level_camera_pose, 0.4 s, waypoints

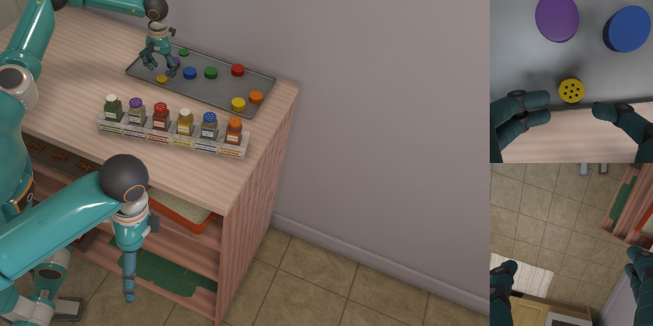R -133 797 440, 0 100 0, 5 0 100, 126, tips 0 -75 146, 12 74 147, -12 74 147. L -196 1025 1256, 1 100 0, 84 -1 -55, 44, tips 0 31 129, 12 -30 131, -12 -30 131. Base. Camera 1947, 6 76 65, 100 -8 0
R467699360500600500505500600126t500500500i500500500m500500500 L451756564501600500584499445044t500500500i500500500m500500500 B500500500

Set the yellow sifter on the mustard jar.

L452766564500600500584500445043i500499500
